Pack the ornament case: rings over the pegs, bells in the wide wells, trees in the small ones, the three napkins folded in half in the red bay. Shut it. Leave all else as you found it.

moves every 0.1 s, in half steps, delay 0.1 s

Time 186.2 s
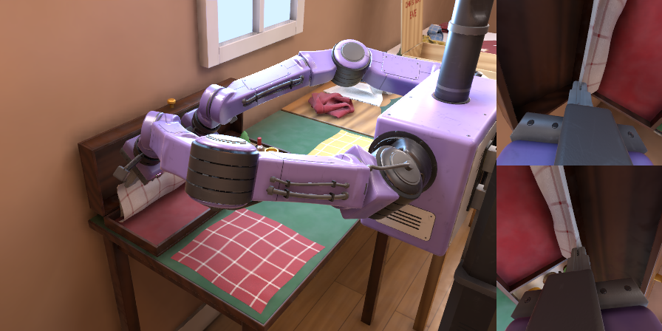C530 R458642509451579537437438547002e562582519 L431642474450579537563562453002e493577380

R522526484 L522524484
R522524484 L520524484
R524524484 L522524484
R524524484 L522526484500500498500
R521524486 L522524484
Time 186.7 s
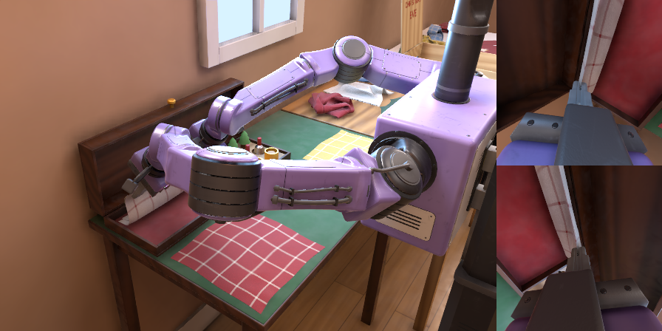C530 R463648506451579537437438547002e563580520 L436648470450579537563562453002e494579375

R521524486 L522524484
R521526486 L522524484
R522526484 L522526484
R522526484e500504504 L520526484
R522524484498502498500 L522526484498500498500
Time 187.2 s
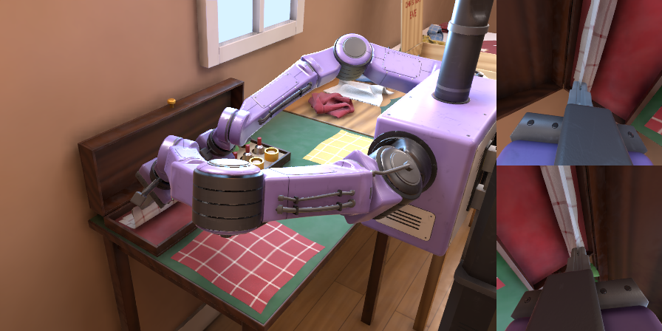C530 R467653503451579537437438547002e563579520 L440652467451579537563561453002e495582372

R522526484 L522526484
R522526484496500496500e499512508 L522526484498500498500
R522526484e499516512 L522524484498500498500
R522524484e499520514 L520524484498500498500
R519522486498500498500 L519524486496500498500
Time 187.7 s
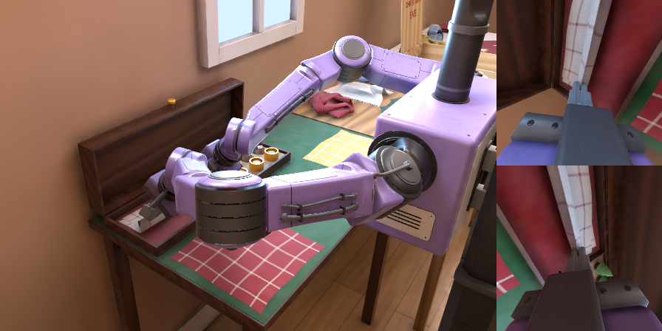C530 R471658499452580536436440548002e563581521 L444658463452580536564560452002e496584369

R519522486 L517524486
R517520488498500498500 L517520488498500498500
R515518489498500498500 L515518487498500498500
R513516491 L513514489
R511514493498500498500 L511512491498500498500
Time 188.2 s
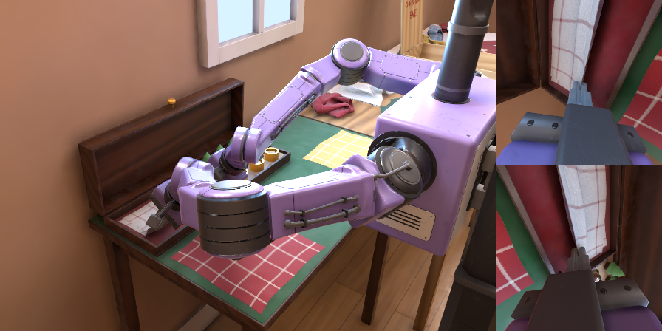C530 R476663496454581535435442549002e562583522 L449663460454581535565558451002e497587367

R509510495 L507508495
hold
L502502500
hold
hold
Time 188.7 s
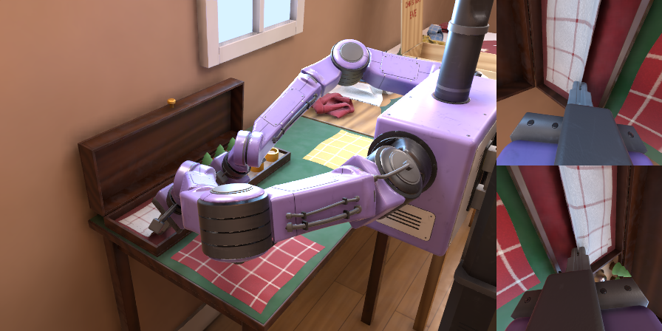C530 R477665495454582534434443549002e562583522 L450665459454582534566557451002e498587366

hold
R500498500500500500515 L500500500500500500515
hold
hold
R502504498
hold
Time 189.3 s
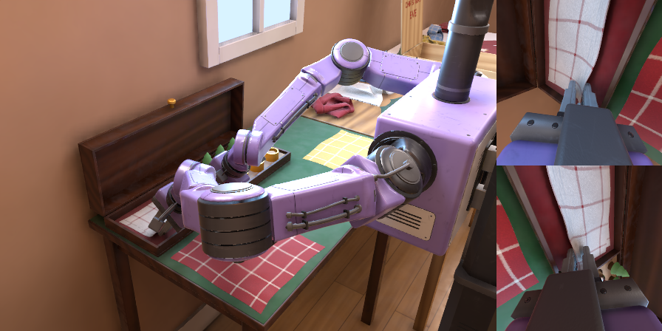C530 R477664495454582534435442549016e562583522 L449664460454581535565558451016e498587366

hold
R506498497 L507500495
R509492493 L511494493
R513482489 L513484489
R515472487 L515474487
R517470488 L517468488
R517468488 L519468488
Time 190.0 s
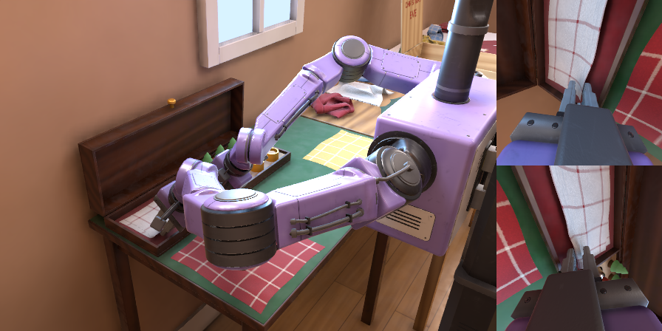C530 R479661493454582534434443549017e563579522 L452661458454582535566557451017e500589362

R517470488e506480505 L517470488
R515472489e506482505 L515474489
R511482491e504490502 L511482493
hold
hold
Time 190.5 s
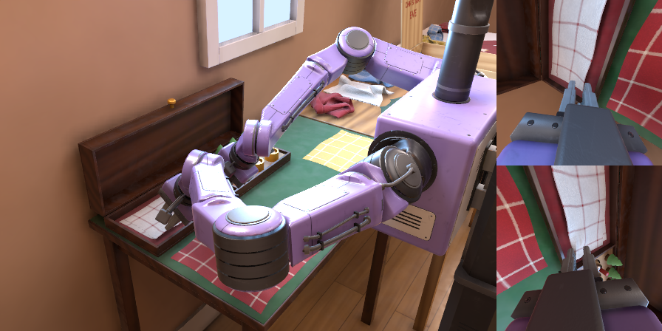C530 R482655491454582534434443549017e565576523 L455656455454582534565557451017e503592358

hold
hold
R508488497500500500539 L507488495500500500539
R517478490 L515478487
R526474480498500498500 L526472480498500498500
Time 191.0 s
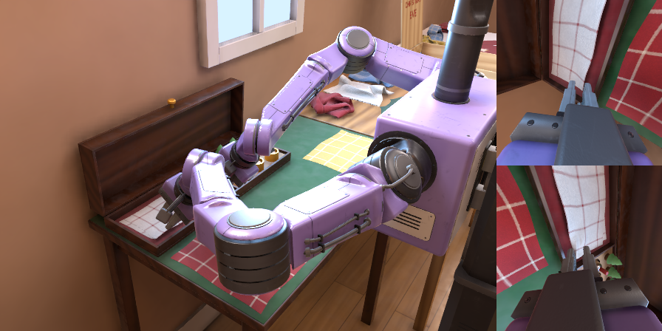C530 R482655491454582534434443549028e565575523 L455655455454582534566557451028e504592358

R535478471495500493500 L535476471495500493500
R546486460489500485500e505490507 L546486462487500485500
R555496451482500476500 L555496451482500476500
R566500444477500470500 L566500444477500470500
R572502439475500467500 L572502439475500467500
